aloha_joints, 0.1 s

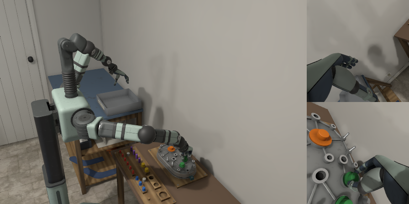R joints 96 45 52 74 21 -4 -73, 622 -298 81, 1 1 -100, 94 34 2, 11, tips 12 22 104, 13 53 105, 6 38 53, -9 36 47. L joints 158 -11 -47 120 -45 -11 -11, 462 332 347, 0 0 -100, -100 0 0, 81, tips 13 10 103, 18 -89 104, 3 -89 105, -11 -90 102. Torso joints 825. Base. Camera -140 -1276 1108, 42 78 -47, 89 -46 3
[2.757, -0.191, -0.824, 2.090, -0.787, -0.184, -0.198, 1.00, 0.013, 0.010, 0.103, 0.018, -0.089, 0.104, 0.003, -0.089, 0.105, -0.011, -0.090, 0.102, 1.681, 0.789, 0.911, 1.291, 0.374, -0.063, -1.278, 0.13, 0.012, 0.022, 0.104, 0.013, 0.053, 0.105, 0.006, 0.038, 0.053, -0.009, 0.036, 0.047, 0.825, 0.000, 0.000, 0.000]

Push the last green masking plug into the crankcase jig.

[2.756, -0.191, -0.823, 2.089, -0.786, -0.184, -0.196, 1.00, 0.013, 0.010, 0.103, 0.018, -0.089, 0.104, 0.003, -0.089, 0.105, -0.011, -0.090, 0.102, 1.650, 0.778, 0.906, 1.268, 0.346, -0.064, -1.281, 0.00, 0.014, 0.042, 0.098, 0.016, 0.034, 0.098, 0.006, 0.038, 0.052, -0.009, 0.035, 0.047, 0.825, 0.000, 0.000, 0.000]
